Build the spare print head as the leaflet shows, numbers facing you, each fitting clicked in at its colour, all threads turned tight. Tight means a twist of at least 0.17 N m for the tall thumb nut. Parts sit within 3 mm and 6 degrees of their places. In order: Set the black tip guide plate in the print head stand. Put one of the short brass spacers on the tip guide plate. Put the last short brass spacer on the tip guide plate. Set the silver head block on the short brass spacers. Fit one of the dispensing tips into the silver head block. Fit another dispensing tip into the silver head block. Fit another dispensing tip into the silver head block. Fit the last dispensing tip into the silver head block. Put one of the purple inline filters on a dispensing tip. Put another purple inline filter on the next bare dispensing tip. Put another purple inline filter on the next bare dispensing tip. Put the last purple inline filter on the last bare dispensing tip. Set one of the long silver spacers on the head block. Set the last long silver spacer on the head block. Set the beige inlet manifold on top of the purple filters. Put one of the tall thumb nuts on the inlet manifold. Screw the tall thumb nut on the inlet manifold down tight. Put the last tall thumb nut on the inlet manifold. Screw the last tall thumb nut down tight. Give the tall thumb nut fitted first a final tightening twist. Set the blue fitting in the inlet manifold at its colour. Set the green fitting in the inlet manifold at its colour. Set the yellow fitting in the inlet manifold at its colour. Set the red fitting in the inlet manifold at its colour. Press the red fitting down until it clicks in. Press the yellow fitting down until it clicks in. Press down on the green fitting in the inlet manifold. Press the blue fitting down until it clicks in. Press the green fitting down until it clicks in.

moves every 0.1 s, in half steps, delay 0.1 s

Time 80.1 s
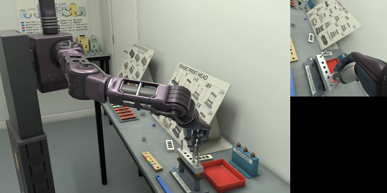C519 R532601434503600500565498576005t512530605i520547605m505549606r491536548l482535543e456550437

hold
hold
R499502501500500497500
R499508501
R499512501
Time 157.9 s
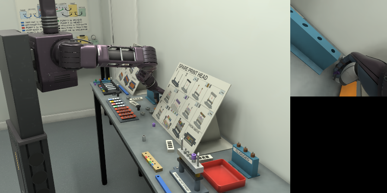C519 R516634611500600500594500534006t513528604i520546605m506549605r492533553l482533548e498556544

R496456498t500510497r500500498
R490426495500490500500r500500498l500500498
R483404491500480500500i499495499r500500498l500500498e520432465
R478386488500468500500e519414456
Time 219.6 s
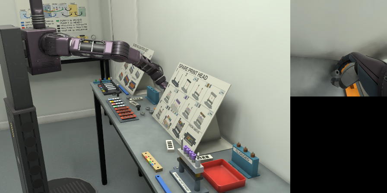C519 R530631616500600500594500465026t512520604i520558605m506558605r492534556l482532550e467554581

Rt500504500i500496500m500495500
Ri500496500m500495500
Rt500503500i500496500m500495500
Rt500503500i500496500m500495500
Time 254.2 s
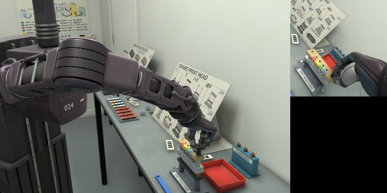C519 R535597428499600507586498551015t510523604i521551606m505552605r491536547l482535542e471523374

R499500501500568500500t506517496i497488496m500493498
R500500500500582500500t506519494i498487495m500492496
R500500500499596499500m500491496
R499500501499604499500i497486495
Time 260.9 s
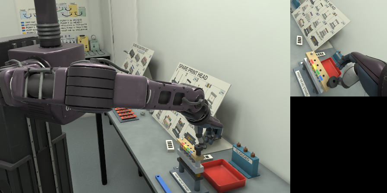C519 R539597432498600507573497568023t500528601i520563605m505563605r491534555l482533550e473535373

R518506519500482500500t518477502
R521506497500482500500t513482500
R515504481500482500500t506489499
R501504472500480500500t501492500
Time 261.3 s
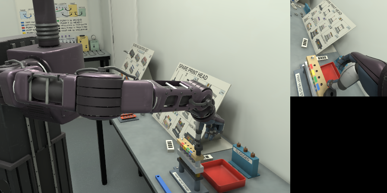C519 R542597437496600506563498577042t521509604i520563605m505563605r491534555l482533550e477541377

R485502465500480500500t496493500
R472502466500478500500t494490501
R464504473500478500500t490485501
R467506487500478500500t486482502
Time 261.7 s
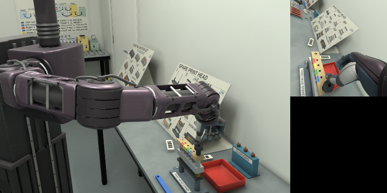C519 R539597433495600506551497586032t532519603i520563605m505563605r491534555l482533550e475545374

R473506509500480500500t485485501
R486500532500480500500t486501500e511498512
R497498544500480500500t493510500e520500525
R510498540499478501500t497512500e528502537
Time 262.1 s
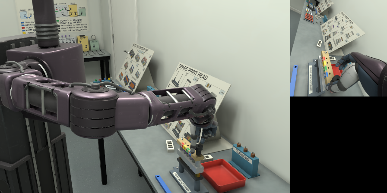C519 R535598433495600506541497591048t515503605i520563605m505563605r491534555l482533550e475546373

R521500529500478500500t499515500
R528500513499480499500t496515499
R526502493499480499500t494510499
R512500478500480500500t497503499
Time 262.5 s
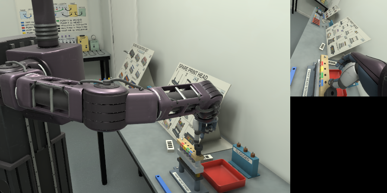C519 R538598439494600504528498596035t514516605i520563605m505563605r491534555l482533550e480548381

R496498469500480500500t500498500
R481498471500480500500
R471500475500480500500t502494501
R471502475500480500500t504492502
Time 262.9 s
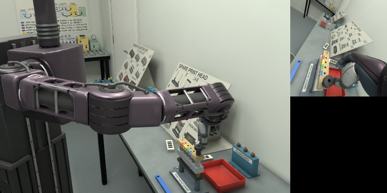C519 R539598434494600504514497599029t509522603i520563605m505563605r491534555l482533550e480550382

R476502468499480501500t507491502
R483500472499486501500t511492502
Rt509497500
R499500499500498500500t501501500
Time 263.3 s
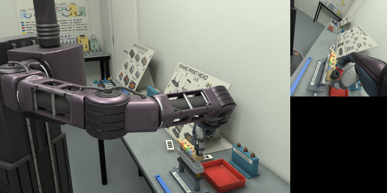C519 R535598428493600503502497600038t513513605i520563605m505563605r491534555l482533550e479551379

Rt498503500
Rt497503500
R498498507
R499496520
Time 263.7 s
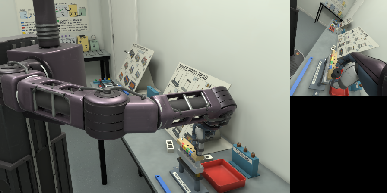C519 R535598427493600503501497600036t513515605i520563605m505563605r491534555l482533550e479551379

R499496531
R489498532
R480498532e499494496
R483500537t501507499e500492500
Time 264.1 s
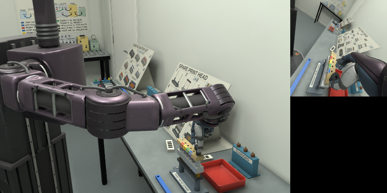C519 R534598431493600503501497600041t512509605i520563605m505563605r491534555l482533550e480551380

R492500545t502511499
R509500543t500514499
R526498531
R531500507t498505500
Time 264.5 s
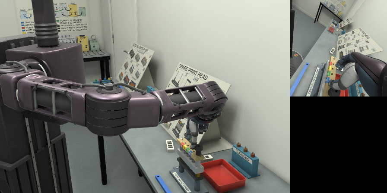C519 R532598438493600503501497600036t515515604i520563605m505563605r491534555l482533550e481550382

R526500487t499498500
R514500471
R501498466
R486500467t500496501
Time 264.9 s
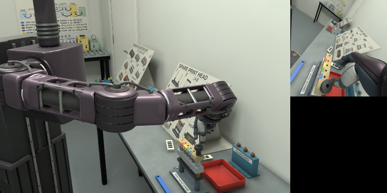C519 R538598437493600503501497600032t512519604i520563605m505563605r491534555l482533550e483550386

R474500475t502493501
R465500491t505491502
R466500510t509490502
R472500528t515493502e497494494
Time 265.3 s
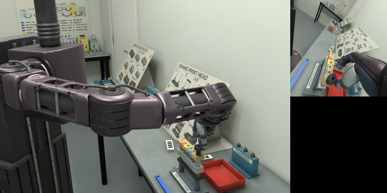C519 R536598432494600503500497600033t502518603i520563605m505563605r491534555l482533550e480550381

R483500540t519500501e505496509
R499500544t520510501e517498525
R517500539t512518500
R530500515t503517499
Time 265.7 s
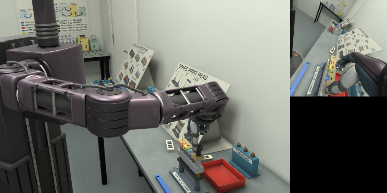C519 R532598437493600503501497600049t519502604i520563605m505563605r491534555l482533550e480550382

R529500490t496509500
R515500470t492502500
R502498463t493498501
R487500465t491493501
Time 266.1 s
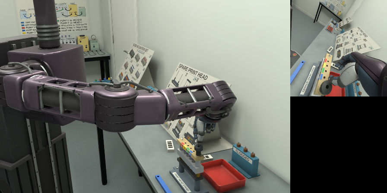C519 R538598437493600503501497600029t520522604i520563605m505563605r491534555l482533550e483550386

R477502472t494488502
R468504486t498483502
R466504501t502478503
R472502517t507474503
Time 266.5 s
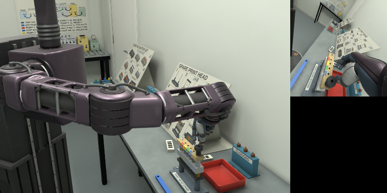C519 R535597434494600503500497600020t504530601i520563605m505563605r491534555l482533550e480550382

R485504525t511473503e507494507
R503506524t514474502
R519506518t512479501
R527504500t508484500
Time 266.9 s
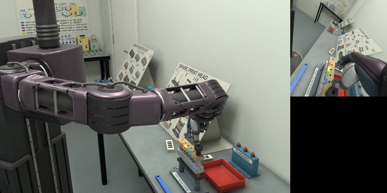C519 R533597439493600503500498600039t514512604i520563605m505563605r491534555l482533550e482550384

R526504484t503489500
R518504467t498491500
R508504455t492490500
R494504454t489487500
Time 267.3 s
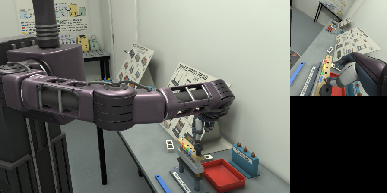C519 R537597438493600503501497600036t526515605i520563605m505563605r491534555l482533550e483550386

R482504460t487481500
R476504476t486474501
R475506493t487470501
R485508514t485470500
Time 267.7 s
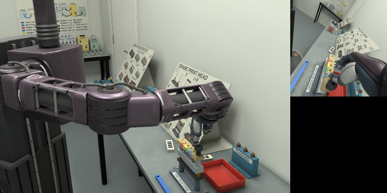C519 R534597434493600503501497600026t522525603i520563605m505563605r491534555l482533550e480550381

R499506531t486482497e508494512
R511500539t491495498
R523498531t494505499
R529498514t493514501
